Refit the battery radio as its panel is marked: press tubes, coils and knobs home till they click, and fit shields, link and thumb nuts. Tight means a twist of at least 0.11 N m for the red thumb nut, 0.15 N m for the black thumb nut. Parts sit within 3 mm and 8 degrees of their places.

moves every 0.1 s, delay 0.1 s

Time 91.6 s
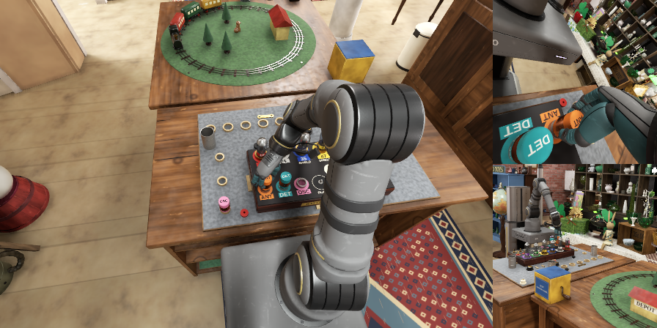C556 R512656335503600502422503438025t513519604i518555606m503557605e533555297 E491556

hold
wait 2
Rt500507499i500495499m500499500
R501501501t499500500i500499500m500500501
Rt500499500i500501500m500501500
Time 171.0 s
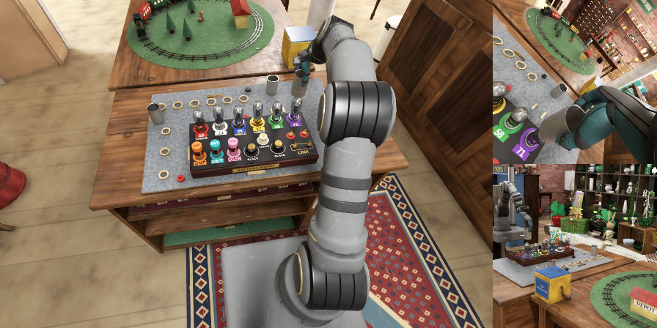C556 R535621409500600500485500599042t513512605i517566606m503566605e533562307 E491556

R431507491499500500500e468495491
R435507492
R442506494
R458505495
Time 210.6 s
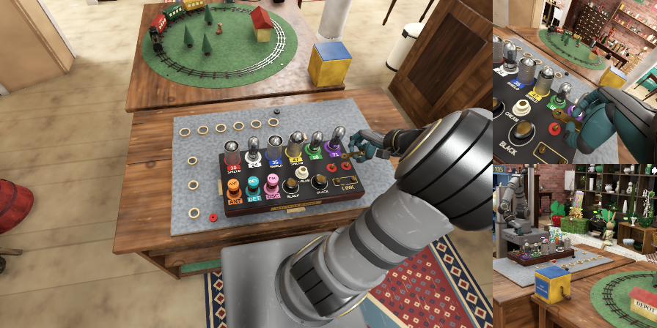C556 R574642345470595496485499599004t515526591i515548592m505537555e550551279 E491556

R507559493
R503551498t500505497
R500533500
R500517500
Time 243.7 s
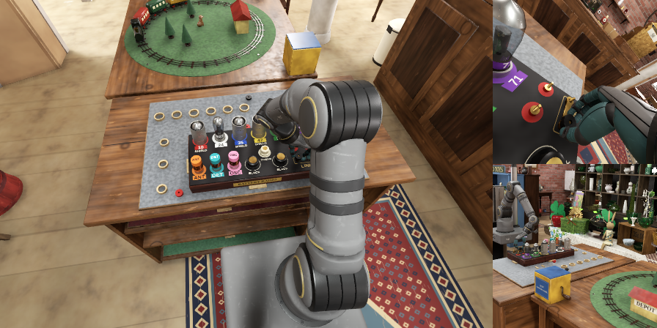C556 R541661362500600501595500469019t513521605i518554605m503552605e529564310 E491556

R499503501499540501500t500499500i500501500m500501500
R499503501499523501500t501498500i500502500m500501500
R499502501500510501500t501498500i500502500m500502500
R500502501t500497500i500503500m500503500
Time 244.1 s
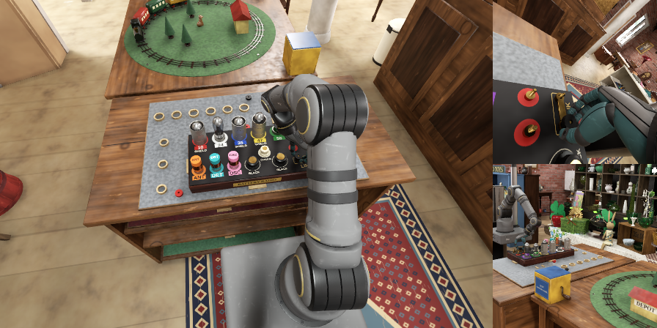C556 R541661362500600500578500438023t513519605i518556605m503554605e530569315 E491556

Rt500497500i500506500m500508500
hold
Rt500499500i500503500
R500501501500499500500m501502500
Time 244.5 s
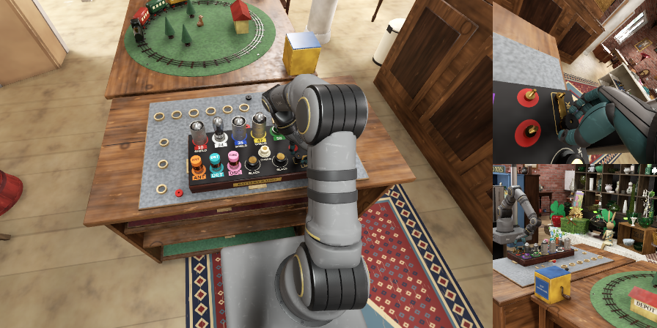C556 R541661363500600500578500438032t513516605i518561605m503561605e530569315 E491556

R500501501500490500500
R500501501500478500500
R500501500500460500500t500501500
R500501500500445500500
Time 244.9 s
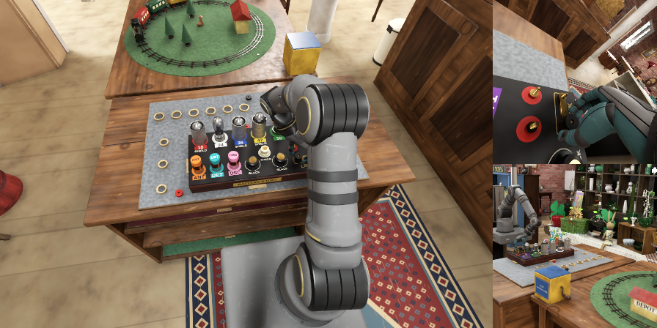C556 R541661363500600500589500455032t513516605i518561605m504562605e529567312 E491556

R500501500500435500500
R499501500500431500500
R499501500500430500500
R499501500500430500500
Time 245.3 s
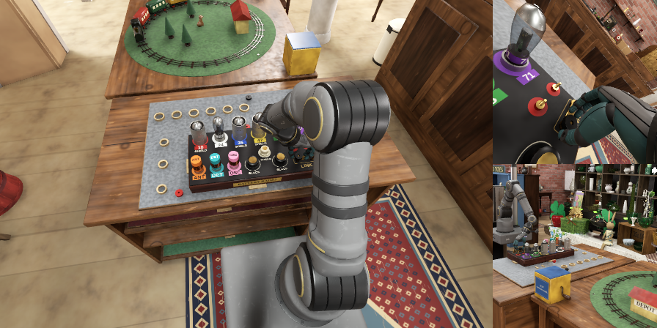C556 R541661363500600500596500528032t513517605i518561605m504562605e530558302 E491556

R499501500500432500500
R499501500500434500500
R499501499500442500500
R499502497499451500500
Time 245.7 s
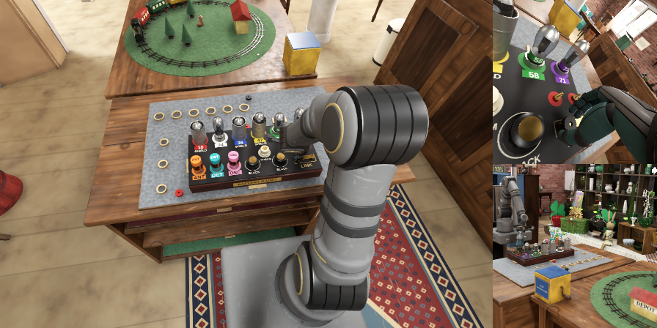C556 R541661364500600501551499586032t513517605i518561605m504562605e533553292 E491556

R499503497499459500500
R500504498499463500500
R501504498499464500500
R501503499500464500500
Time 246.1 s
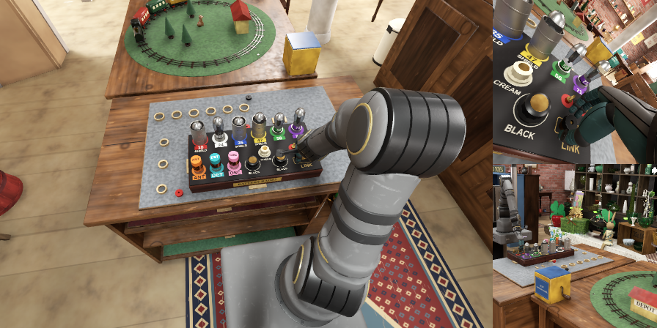C556 R540662363500600499509501600032t513517605i518561605m504562605e542553290 E491556

R501500500500463500500
R501499502501462501500
R501499503501453501500e575533484
R502499503501443501500
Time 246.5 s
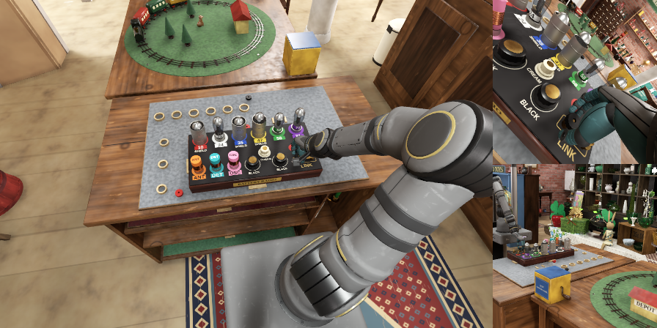C556 R540662362500600498466502594032t513517605i518561605m504562605e563559287 E491556

R502498503502435501500
R503499502502432501500
R503501501501431501500
R502502500500430500500t500503500i499498500m500498500
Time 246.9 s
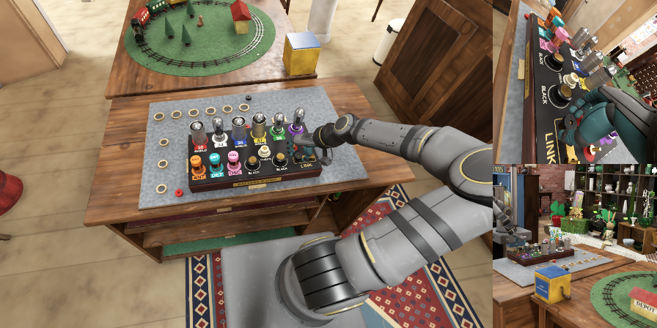C556 R540661363500600500411500545032t513517605i518561605m504562605e583577288 E491556

R501502499499430500500t500506500i499496500m500495500
R501502499499431500500i500496500
R500502499499439500500t500505500i500496500m500495500
R500502499499452500500t500505500i500496500m500495500
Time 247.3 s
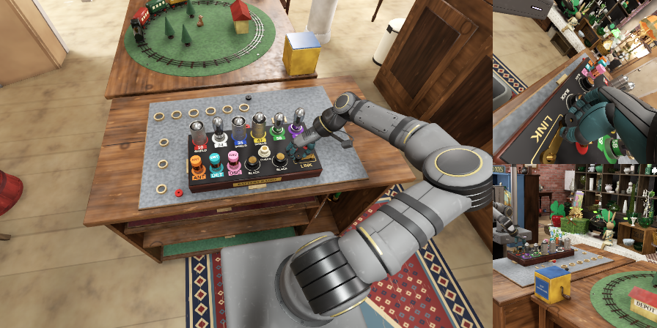C556 R541661363500600501404500470022t513522605i518558605m504557605e583591301 E491556

R499501499499479500500t500500499i500501500m500495500
R500501499499506500500t500503499i500498500m500500499
R500501500500534500500t500508498i500495499m500500499
R500501500500553500500t500509498
